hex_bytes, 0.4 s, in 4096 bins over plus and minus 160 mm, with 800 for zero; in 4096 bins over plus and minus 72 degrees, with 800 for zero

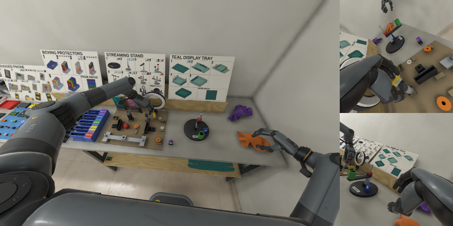R 441 527 259, -46 81 37, -19 -49 85, 36, tips 17 20 124, 26 73 125, 6 73 125, -15 73 121. L -168 595 509, 0 100 0, -100 0 8, 42, tips 17 -17 124, 26 -76 125, 6 -76 125, -13 -40 66. Head 6 50. Camera 709, 0 77 64, 100 0 0

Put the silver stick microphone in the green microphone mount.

8008018018008008009FB8008008008008008008008008008008008007EF81296D7F2800800D7E8017488017EE8B78018008C3802800800800800800
